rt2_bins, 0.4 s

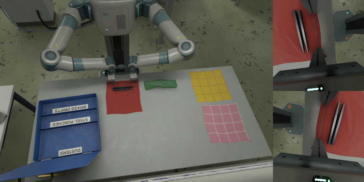R 437 -58 894, -3 0 -100, 100 0 -3, 2. L 439 96 894, -3 0 -100, -100 1 3, 2. Base. Camera 1105 12 2045, -45 8 -89, 11 99 4

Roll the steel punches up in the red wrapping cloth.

0 138 128 142 129 166 128 247 137 128 143 128 163 128 248 128 128 128
